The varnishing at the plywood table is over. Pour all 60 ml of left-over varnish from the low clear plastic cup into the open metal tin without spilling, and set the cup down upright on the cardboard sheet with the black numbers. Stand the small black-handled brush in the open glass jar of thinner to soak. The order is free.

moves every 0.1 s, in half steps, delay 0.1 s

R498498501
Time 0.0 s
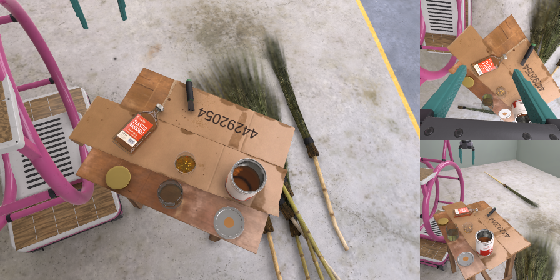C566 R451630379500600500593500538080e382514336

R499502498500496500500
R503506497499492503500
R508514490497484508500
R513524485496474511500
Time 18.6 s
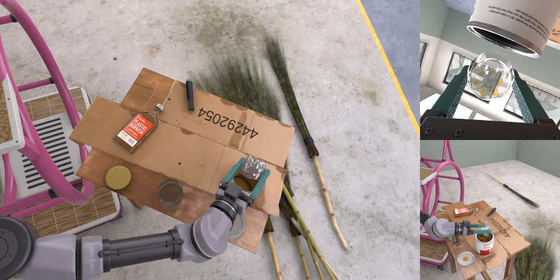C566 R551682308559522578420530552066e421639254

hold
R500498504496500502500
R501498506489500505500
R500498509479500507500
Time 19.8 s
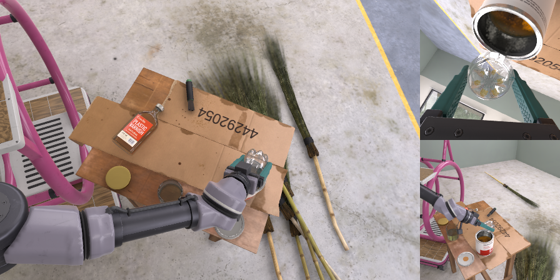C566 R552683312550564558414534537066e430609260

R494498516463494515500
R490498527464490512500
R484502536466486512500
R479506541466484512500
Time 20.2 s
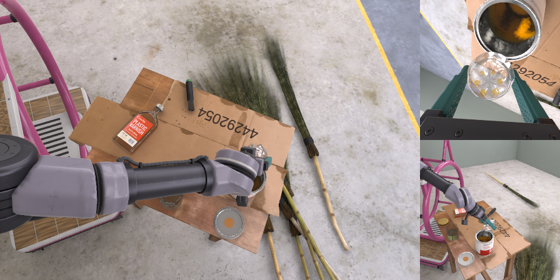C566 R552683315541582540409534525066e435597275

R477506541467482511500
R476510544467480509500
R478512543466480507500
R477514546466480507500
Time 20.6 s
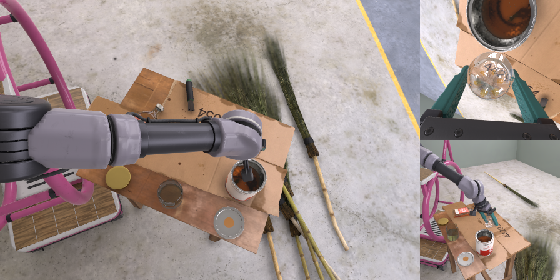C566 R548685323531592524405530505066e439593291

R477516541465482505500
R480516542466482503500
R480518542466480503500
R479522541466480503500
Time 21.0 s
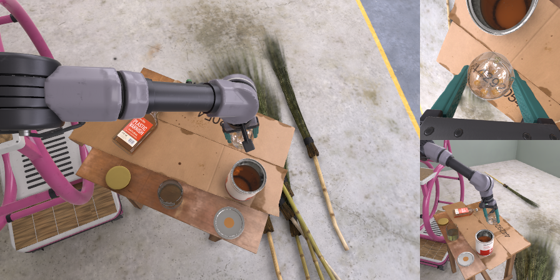C566 R544689333525597504405526484066e440592307

R480524542465480501500
R482524542466482498500
R483526543465482496500
R482528542465482496500
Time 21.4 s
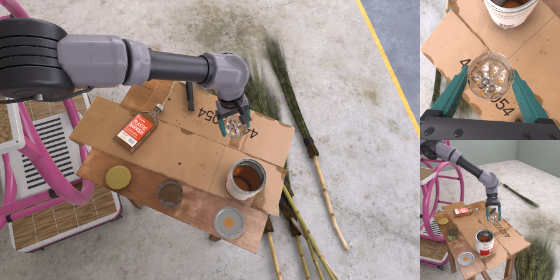C566 R540695341525595484408518465066e439595323

R483530543467480495500
R484532542466480494500
R485534544465480492500
R483536545467480491500
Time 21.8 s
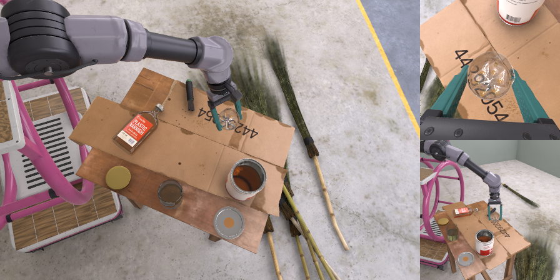C566 R537702350532588465415511449066e436602339

R484536542469482490500
R487540539472484491500
R488542532476486491500
R492538521484490494500
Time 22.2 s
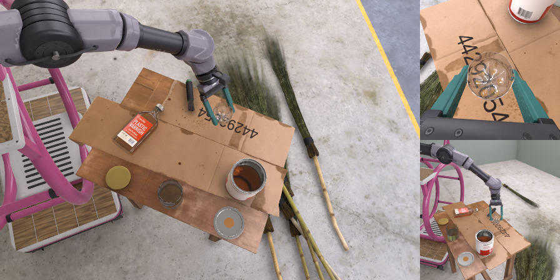C566 R534710359543576451423503436066e431613353

R494532511492496497500
R497522503
R498512501
hold
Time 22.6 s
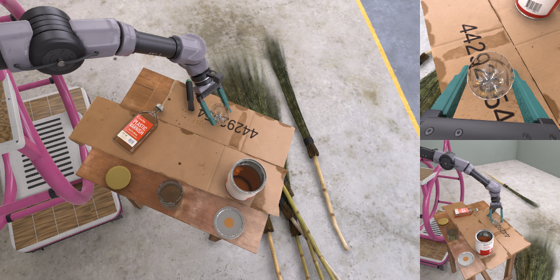C566 R533717362547571448426500433066e428625357

hold
hold
hold
hold
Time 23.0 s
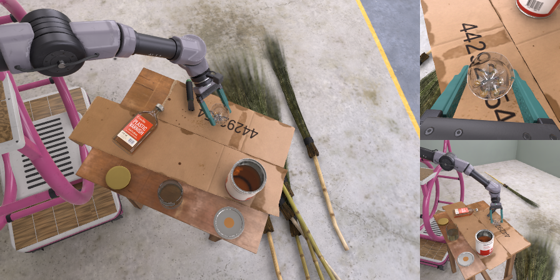C566 R533718362547571448426500433066e427626357

R498500496
hold
hold
hold
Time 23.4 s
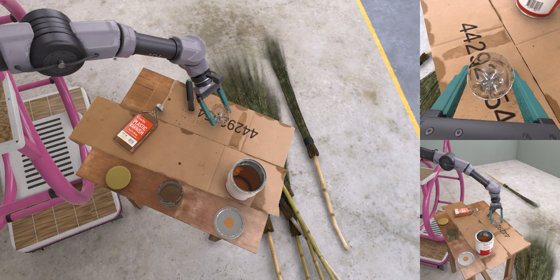C566 R533718362547571448426500433066e428626357

hold
hold
hold
hold
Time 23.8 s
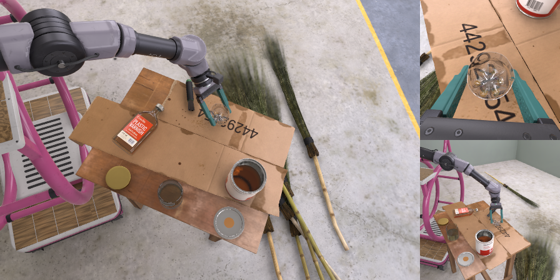C566 R533718362547571448426500433066e428625357

hold
R497500497500500500514
hold
hold
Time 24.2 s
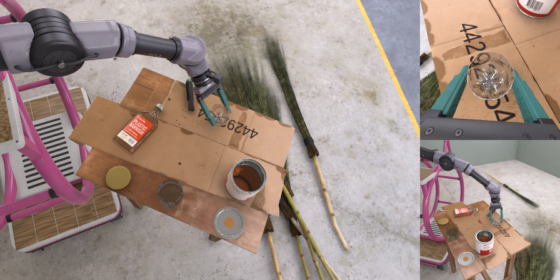C566 R533718362547571448426500433066e428625357

hold
hold
hold
hold
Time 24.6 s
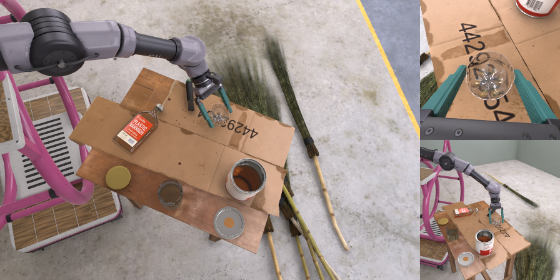C566 R533718362547571448426500433080e428625357

hold
hold
hold
R498496501
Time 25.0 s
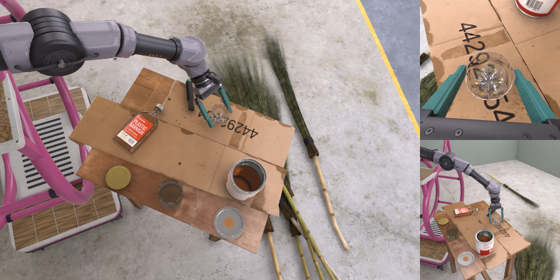C566 R533718362547571448426500433080e428625357

R499496503
hold
hold
hold
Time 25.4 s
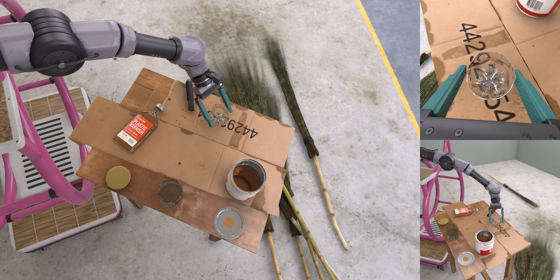C566 R533718362547571448426500433080e428625357

hold
hold
hold
hold
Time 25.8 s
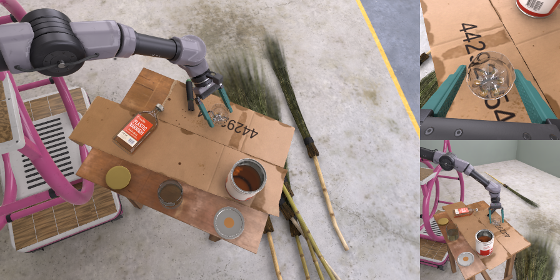C566 R533718362547571448426500433080e428625357

hold
hold
R494488505
R488478512
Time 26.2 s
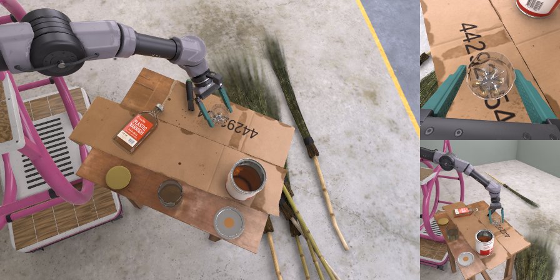C566 R533718362547571448426500433080e428625357

R478460524
R470450531
R467444537505504502500
R464452537509508505500e500438504
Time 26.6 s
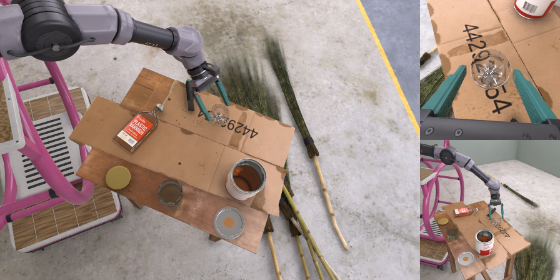C566 R529711366547571448426500433080e427614360

R466464536517514508500e504454494
R467476533522518510496
R469482532525522511500
R469486534526522512477
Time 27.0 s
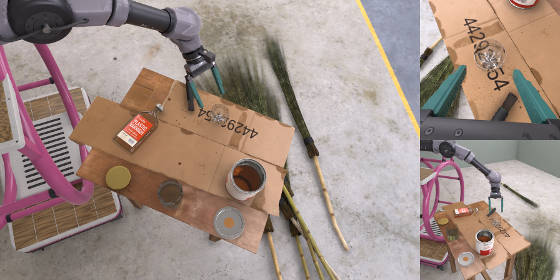C566 R523704374539579452420504440080e428603360

R470490536526522512500
R469492534527522512488
R469494534527522512500
R469496534527522512500
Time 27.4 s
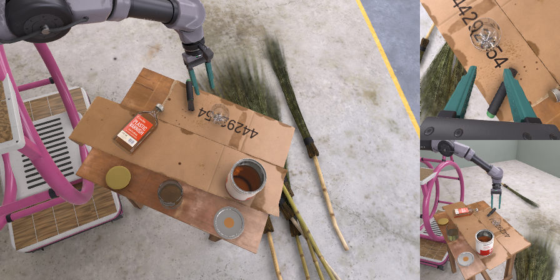C566 R516702381525589463411506455045e429599357

R469500538527522512500
R470502536526522512500
R470504536526522512500
R470506536527522512500
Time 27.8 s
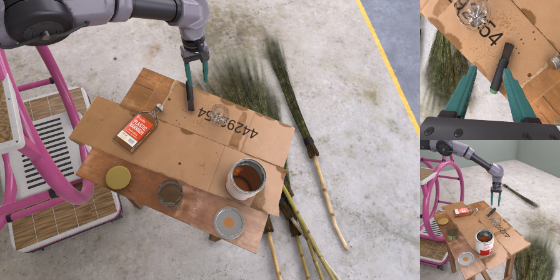C566 R510702389512597478404506471045e431598353

R472506535525522511500
R475504531523520511500
R480504524519514507500
R487502515513508505500
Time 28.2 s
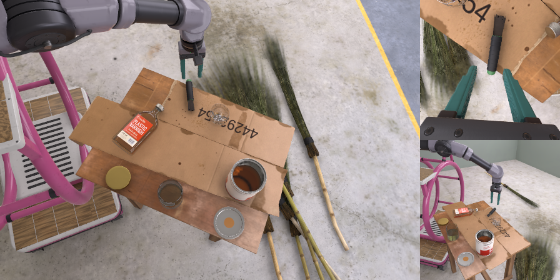C566 R505704396502600495401501487045e433598348

R493500508505504502500
hold
R496498502500500500500
hold
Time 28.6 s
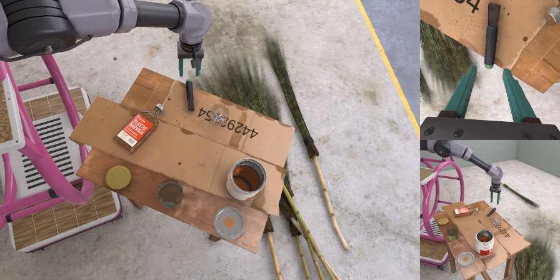C566 R503704398500600500400500491045e433597346

R498500501
R498510501
R497524499
R499544498
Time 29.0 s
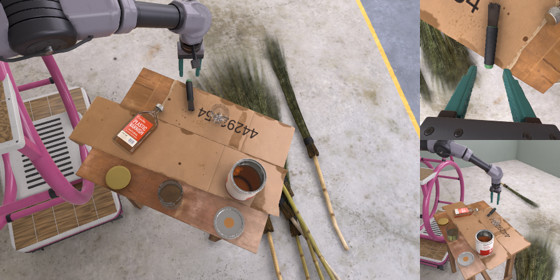C566 R503705398500600500400500491045e433598346

R499560498
R497562499
R498550501
R498532501
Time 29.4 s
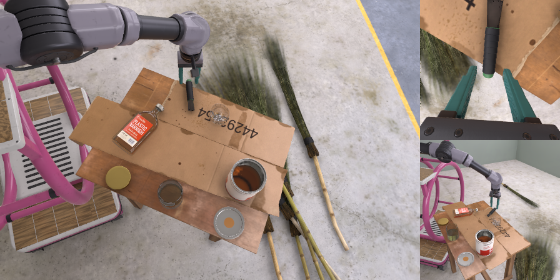C566 R503717398500600500400500491045e433608348

R498518501
R500506500
hold
hold
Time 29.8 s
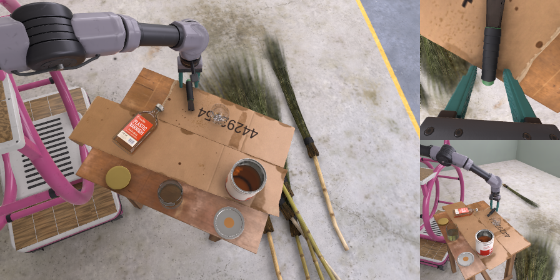C566 R503722398500600500400500491045e433613349

R497498499500500500460
R498498501500500500460
R498496501500500500460
hold
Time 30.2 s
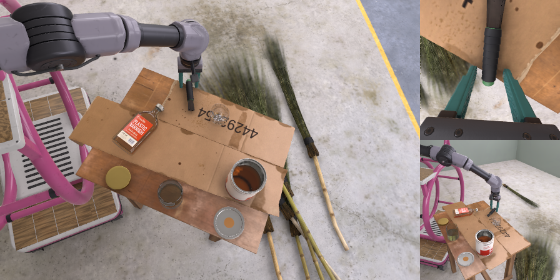C566 R503722398500600500400500491045e433613349

hold
R497498499500500500472
hold
hold
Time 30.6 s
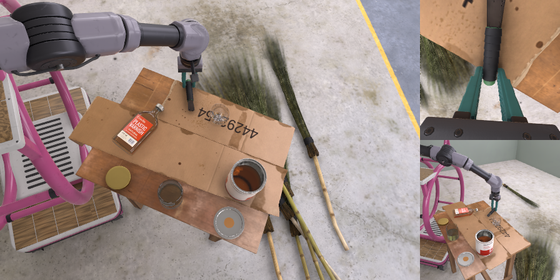C566 R503722398500600500400500491024e433613349

hold
hold
hold
R498488501
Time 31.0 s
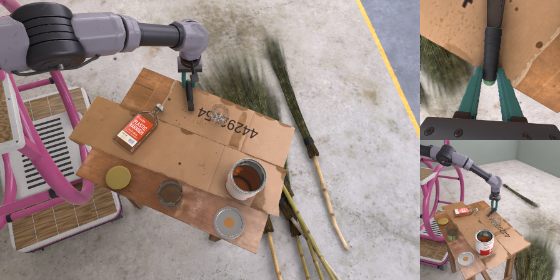C566 R503722398500600500400500491024e433613349

R498474496502500499500
R497454484506500499500
R494440468513500500500
R491428447521500503500
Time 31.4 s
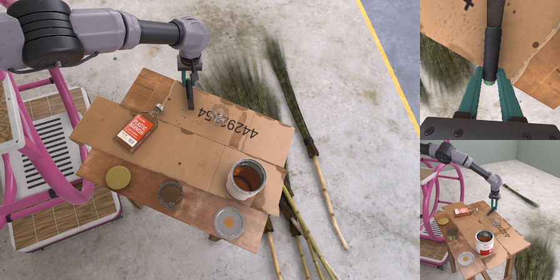C566 R503717396500600502400500491024e434606346

R488426431529500504500e524412366
R487426420531498505500e514426346
R485428416533498505500
R485430415536500506500
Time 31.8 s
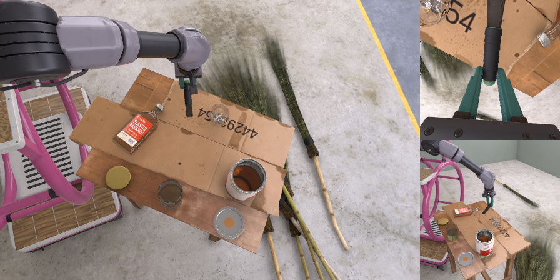C566 R501703383498598520400500491024e438587320

R486434412536500506500
R485436410537498505500
R485440410537498505500
R485444406537498505500
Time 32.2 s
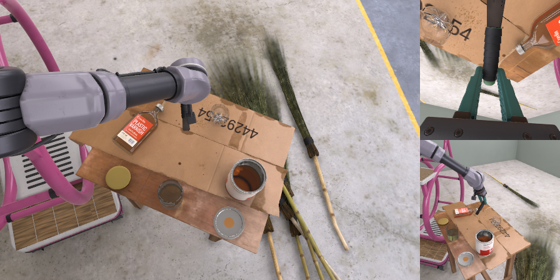C566 R499689365495590544400499490024e436581287

R482448405537498505500
R483450402539500504500
R483456402539500504500
R485460401540498506500
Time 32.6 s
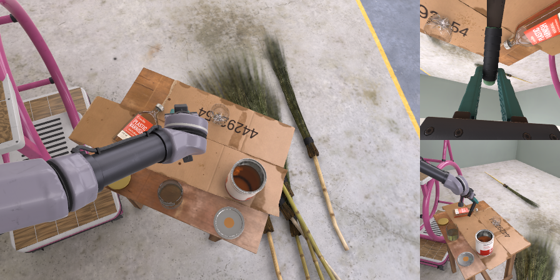C566 R496678345493574566401500489024e426587257

R485464401540498506500
R484472399539498504500
R484476399539498504500
R484482404539498504500
